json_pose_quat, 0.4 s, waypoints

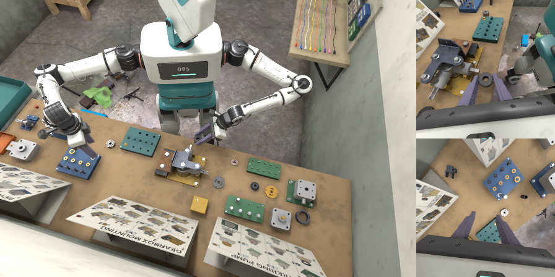R 398 -400 213, 0 0 -100, -95 -32 0, 60. L 311 47 69, 2 -64 -77, -100 -4 0, 41. Base. Camera 853 30 1090, -47 6 -88, 8 100 2
{"right": {"position": [0.398, -0.400, 0.213], "rotation": [0.001, 0.812, -0.584, -0.001], "gripper": 0.060}, "left": {"position": [0.311, 0.047, 0.069], "rotation": [0.237, 0.676, -0.653, 0.247], "gripper": 0.041}, "base": [0.000, 0.000, 0.000]}

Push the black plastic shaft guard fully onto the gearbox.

{"right": {"position": [0.398, -0.401, 0.213]}, "left": {"position": [0.323, 0.052, 0.189], "rotation": [0.270, 0.730, -0.589, 0.217], "gripper": 0.031}}
